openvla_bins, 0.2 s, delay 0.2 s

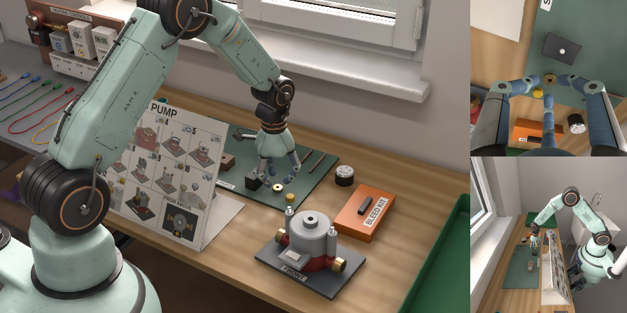R 101 52 1403, 7 80 60, 71 -46 53, 35, tips 0 -26 146, 22 13 146, -22 13 146. Base. Camera 936, -7 -80 -59

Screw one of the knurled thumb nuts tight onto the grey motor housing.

131 134 134 128 128 128 64 128 128 128 128 128 128 128 128 128 128 128 128
